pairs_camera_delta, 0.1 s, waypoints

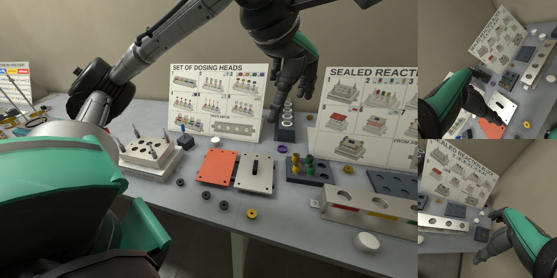R 475 31 154, 10 78 62, 67 -51 53, 96, tips 15 -12 123, 21 106 124, 4 106 125, -13 107 122, -28 104 102. L 154 -67 339, 11 78 61, -73 48 -48, 96, tips 15 12 123, 23 -106 124, 6 -106 125, -10 -40 66, -22 -39 60. Base. Head 48 33. Camera 474, -10 -78 -61

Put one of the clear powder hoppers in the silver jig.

R: position x=+2 y=+1 z=+0 rotation rx=-0.1 ry=+0.2 rz=+0.2 | L: position x=+2 y=+0 z=-1 rotation rx=+0.0 ry=-0.1 rz=+0.1 thumb thumb_x=+0 thumb_y=+0 thumb_z=+0 index index_x=+0 index_y=+0 index_z=+0 middle middle_x=+0 middle_y=+0 middle_z=+0 ring ring_x=+0 ring_y=+0 ring_z=+0 little little_x=+1 little_y=+1 little_z=+1 | base forward=+10 left=+6 turn_left=-5.6 | head pan=-0.3 tilt=+0.0
